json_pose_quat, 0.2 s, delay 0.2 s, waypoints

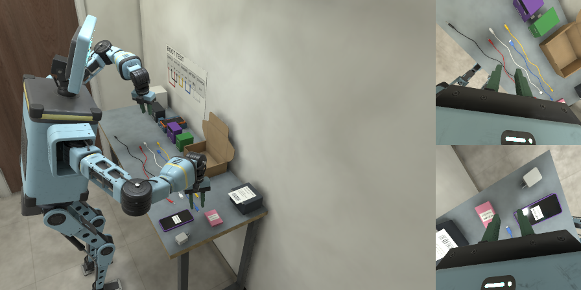R 421 -501 966, -7 -26 -96, -96 27 0, 36. L 414 45 1153, 14 10 -98, 60 -80 0, 29. Base. Camera -29 -1261 1907, 47 67 -57, 85 -53 7
{"right": {"position": [0.421, -0.501, 0.966], "rotation": [0.107, 0.599, -0.789, 0.082], "gripper": 0.036}, "left": {"position": [0.414, 0.045, 1.153], "rotation": [0.026, -0.944, -0.318, -0.085], "gripper": 0.029}, "base": [0.000, 0.000, 0.000]}

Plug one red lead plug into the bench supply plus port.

{"right": {"rotation": [0.107, 0.603, -0.786, 0.082]}, "left": {"position": [0.410, 0.066, 1.106], "rotation": [0.041, -0.916, -0.386, -0.099]}, "base": [0.000, -0.001, 0.000]}
